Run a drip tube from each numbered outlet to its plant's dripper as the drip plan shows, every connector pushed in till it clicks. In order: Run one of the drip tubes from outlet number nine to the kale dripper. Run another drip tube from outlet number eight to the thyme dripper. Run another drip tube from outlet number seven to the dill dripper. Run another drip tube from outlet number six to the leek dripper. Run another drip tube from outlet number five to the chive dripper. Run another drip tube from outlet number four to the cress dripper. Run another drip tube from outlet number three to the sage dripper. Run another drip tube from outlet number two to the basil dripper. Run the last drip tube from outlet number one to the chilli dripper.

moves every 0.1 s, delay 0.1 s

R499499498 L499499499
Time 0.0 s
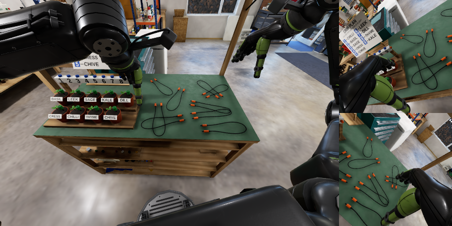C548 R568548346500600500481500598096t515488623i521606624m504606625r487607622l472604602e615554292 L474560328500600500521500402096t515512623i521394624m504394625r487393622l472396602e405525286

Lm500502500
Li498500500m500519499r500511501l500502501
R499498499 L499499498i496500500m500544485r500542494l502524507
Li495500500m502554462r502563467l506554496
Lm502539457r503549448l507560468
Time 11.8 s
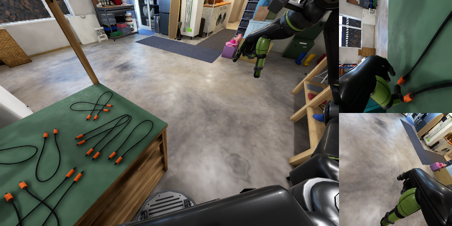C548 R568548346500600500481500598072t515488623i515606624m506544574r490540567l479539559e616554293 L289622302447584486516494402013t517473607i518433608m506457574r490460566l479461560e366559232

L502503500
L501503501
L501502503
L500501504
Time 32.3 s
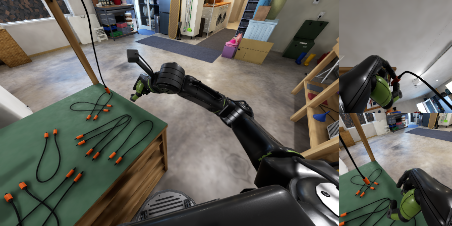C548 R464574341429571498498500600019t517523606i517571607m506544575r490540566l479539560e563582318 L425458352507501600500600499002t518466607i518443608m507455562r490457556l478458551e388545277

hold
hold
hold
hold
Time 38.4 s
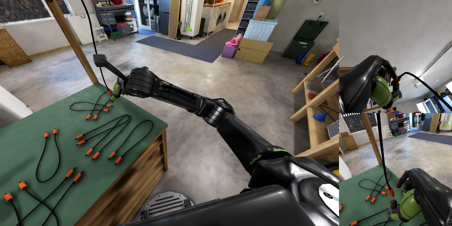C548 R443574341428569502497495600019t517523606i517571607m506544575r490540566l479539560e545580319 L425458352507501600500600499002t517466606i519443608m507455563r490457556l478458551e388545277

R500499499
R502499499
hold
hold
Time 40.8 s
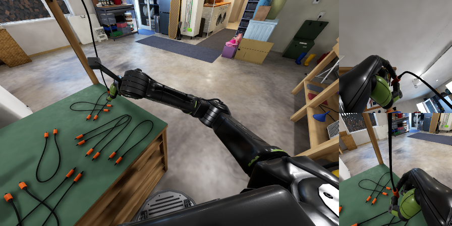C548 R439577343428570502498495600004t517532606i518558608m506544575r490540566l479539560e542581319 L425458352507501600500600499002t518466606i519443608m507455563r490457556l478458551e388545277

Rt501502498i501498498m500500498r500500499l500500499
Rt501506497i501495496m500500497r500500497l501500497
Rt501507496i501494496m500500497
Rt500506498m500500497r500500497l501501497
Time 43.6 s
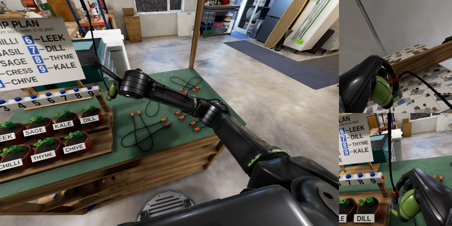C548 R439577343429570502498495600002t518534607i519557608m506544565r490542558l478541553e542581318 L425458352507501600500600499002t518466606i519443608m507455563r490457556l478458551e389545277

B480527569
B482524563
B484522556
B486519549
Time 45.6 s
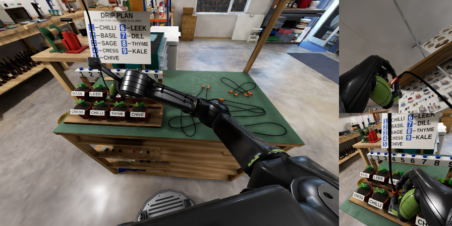C548 R441575344429570503499495600002t518534607i519557608m506544565r490542558l478541553e544580319 L426461353507503600505600497002t518466606i519443608m507455563r490457556l478458551e390547279

R535477518500504500500 L523538515491498484500
R534478518500503500500 L523538515491499484500t502493497i501508495
R533478517500503500500e522488504 L521537513491499484500e520521517
R532477516500504501500e522487504 L520537513491498484500t500494498i500507496e522519514
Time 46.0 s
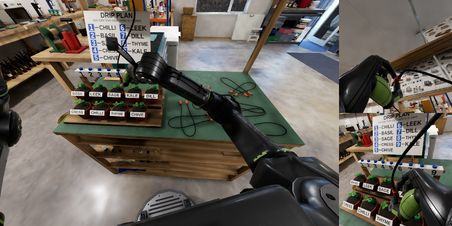C548 R454567351429570506503495600002t518534607i519557608m506544565r490542558l478541553e550577320 L434476358507513599525596486002t519466607i519443608m507455563r490457556l478458551e397555285

R532477516500504501500 L520537513491498484500t500493498i501507496
R532478516500503500500 L520537514491499485500t500492497
R532478517500503500500 L521537514491499485500i502508495
R532477517500503500500 L521538514491499484500t500493497
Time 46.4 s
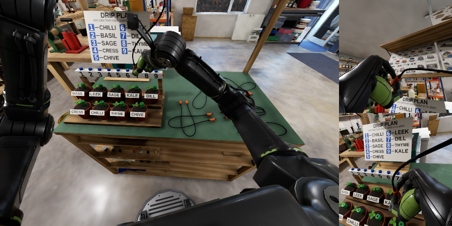C548 R468557358429569510509495599002t518534607i519557608m506544565r490542558l478541553e560572322 L442494365510524597548584474002t519466607i519443608m507455563r490457556l478458551e407564292

R532478517500504500500 L520537514491499484500t500494497i501507496e524514508
R532477517501504500500 L519537514491499484500t500496498i500504497e512505504
R532477516501503500500 L519538514491499485500i500504498m500500501r500500501l500500501e504498502
R531478516500503500500 L519538513490499485500e502495502
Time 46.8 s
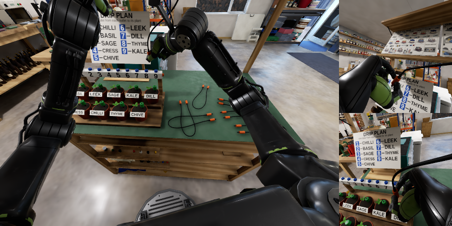C548 R482548366429569514514494599002t518534607i519557608m506544565r490542558l478541553e567567321 L451511371516534593567566465002t519466607i519443608m507455563r490457556l478458551e416570295

R531477517500504500500 L518537514490499484500t500495498i501505497e511501504
R531478516500504500500 L518537514491499484500t500494497i501506496e521511505
R532477517500504500500 L519539514491499484500t500495498i501506497m500500499r499500499l501500499e524516504
R531478516500503500500 L519538513491499484500t500496499i501504498r499500500l501500500e524516503
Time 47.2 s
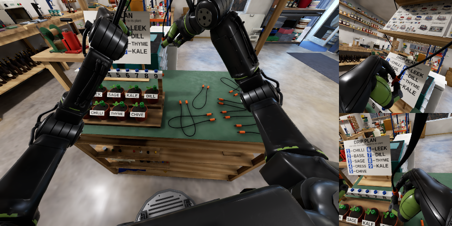C548 R496538374430569518519495598002t518534607i519557608m506544565r490542558l478541553e574562321 L460529378523542588581543459002t519466607i519443608m507455564r490457557l478458552e421572296

R531477516501503500500 L518537513491499484500m500500501l501501501e524515502
R531478516501504500500 L518538514491499484500r500500501e523513501
R531477516500504500500 L518539514491499485500
R530477516500504500500 L518540515491499485500e518510499
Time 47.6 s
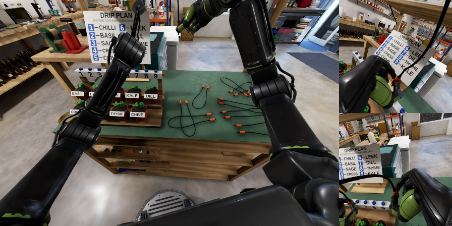C548 R512528383431569522525495597002t518534607i519557608m506544565r490542558l478541553e579555319 L470549385534547581589513456002t519466607i519443608m507455564r490457557l479459552e433581296

R530478516500504500500 L518541517493499486500e507501501
R530478516500504500500 L517541519494499489500t499496498e500495502
R530478516501504500500 L513535518496499494500e500492503
R528478515501503500500 L509526515t500495497i500505497e501494502
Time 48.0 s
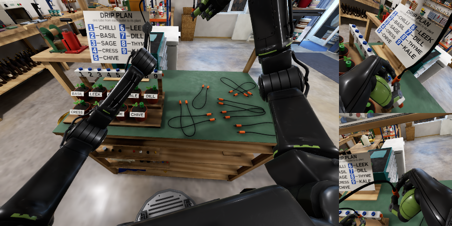C548 R524519390432569525530495595002t518534607i519557608m506544565r490542558l478541553e580549318 L477565392540549578590495457002t518466607i519443608m506455565r490457557l479459552e435581297

R517486508 L504514508500501499500t501494497i501506497m500500499r500500499l500500499e501498501
Lt501495498i501505497l500499499e500500500
Rt501502499i501495497 L498498499500500500500t500496498
Li500504498
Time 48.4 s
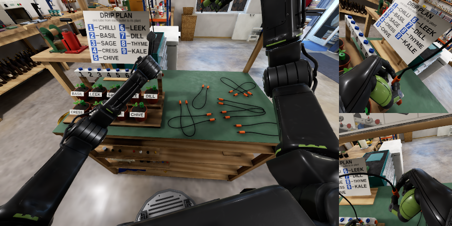C548 R531515393432568526532495595002t518534607i519557608m506544565r490542558l478541553e580544318 L479571395541548578590494457002t518466607i519443608m507455564r490458557l478458551e435579297

R499499499500501500500m500501499 Lm500500501r500500501l501501501
hold
hold
R499498498 L499499498
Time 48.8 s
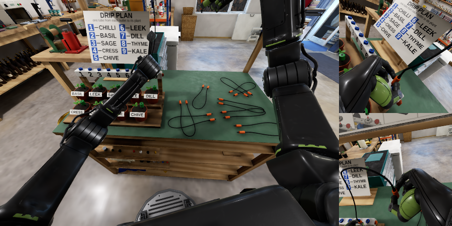C548 R531515394432568527533495594002t518533607i519557608m506545564r490542558l478541553e581544318 L479571396540549578590494457002t518466606i518443608m507455564r490458558l479459552e435579297

hold
R498498498
R497497497
hold
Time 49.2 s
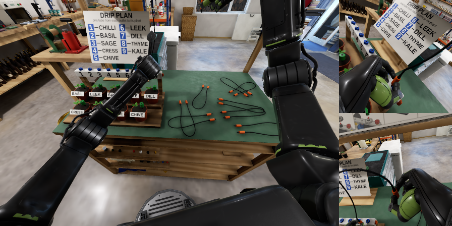C548 R530515393432568527532495594002t518533607i519557608m506545564r490542558l478541553e580544318 L479571395540549578590494457002t518466606i518443608m507455564r490458558l479459552e435579297

hold
hold
hold
R499499499 L502500506502502504500
L505503512504505507500e501492503
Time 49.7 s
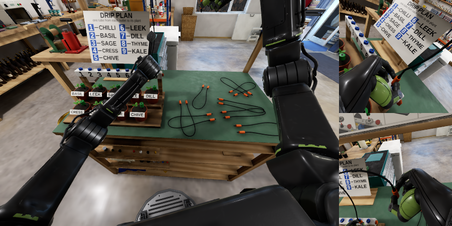C548 R530515393432568527532495594002t518533607i519557608m506545564r490542558l478541553e580544318 L479571396540549578590494457002t518466606i518443608m507455564r490458558l479459552e435579297

L506505511504504506500e498491502
L503507507503503504500t500495498i501505497e498494502
L501506502t500496499i501504498
L499503499
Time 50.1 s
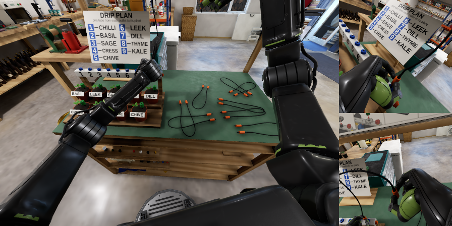C548 R530515393432568527532495594002t518533607i519557608m506545564r490542558l478541553e580544318 L482574400540548578588504452002t518466606i518443608m507455564r490458558l479459552e435576298

L499503498
L499503499t500496498
L499504499
L499504499i501505498
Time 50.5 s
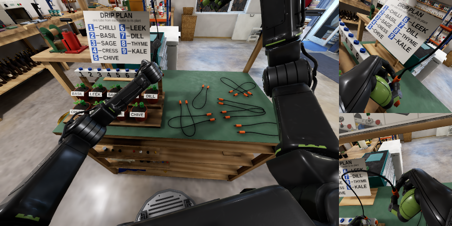C548 R530515393432568527532495594002t518533607i519557608m506545564r490542558l478541553e580544318 L482575401541548578587504451002t518466607i519443608m507455565r490458558l479459552e434577298

Lt500495498i501505497
Lt500494498i501506497m500500499r500500499l500499499
Li501507496r500499499
Lt499492497
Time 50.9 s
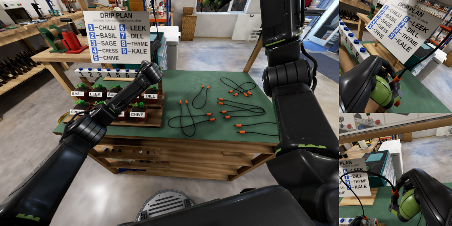C548 R530515393432568527532495594002t518533607i519557608m506545564r490542558l478541553e580544318 L482576401541548578587505451002t519466606i519443608m507455564r490458557l479459552e434578298

Lt500490495i502510494
L499504498500500502500t501483491i503516490
L499506499501500504500t501479487i503519486
L498507499502500504500
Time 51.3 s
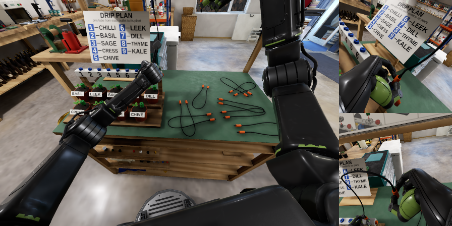C548 R530515393432568527532495594002t518533607i519557608m506545564r490542558l478541553e580544318 L482576401540548578587507451002t519466606i520443608m507455564r490457557l478458551e434578298

L499508498502500504500t501479487i504520486m500500499r500500499
L499510498501500504500
L499511499501500504500
L499512499501499505500
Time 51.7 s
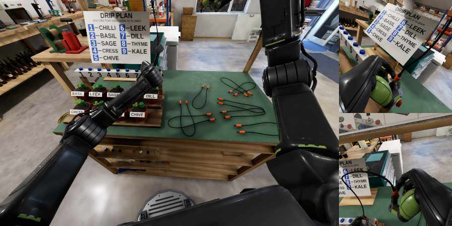C548 R530515393432568527532495594002t518533607i519557608m506545564r490542558l478541553e580544318 L481577401538548580586513452001t521465606i519443608m507455563r490457556l478458551e434578298

L499513499501499504500
L499513499
L499512499499500501500
hold
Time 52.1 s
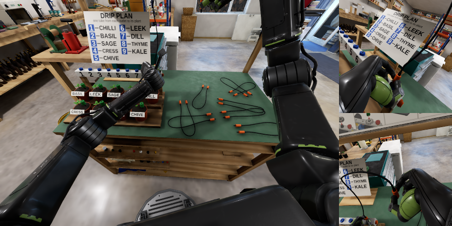C548 R530515394432568527532495594002t518533607i519557608m506545564r490542558l478541553e580544319 L481577402535547581586519452000t523464606i519443608m507455563r490457556l478458551e434579298

L499511499
L499510499498500499500
L499506499496500495500
L499502499495499492500
